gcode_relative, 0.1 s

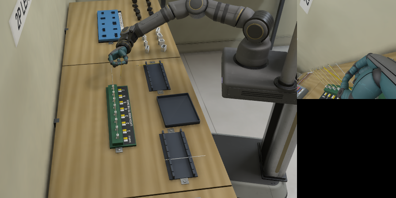R 577 217 925, -54 83 -12, 84 54 -3, 0, tips 15 34 90, 16 43 91, 6 36 56. Base. Camera 300 1287 1647, 12 -77 -63, -99 -16 0

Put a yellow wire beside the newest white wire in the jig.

G91 G1 X5.6 Y12.1 Z0.9 A3.1 B1.5 C-3.4 S0.0
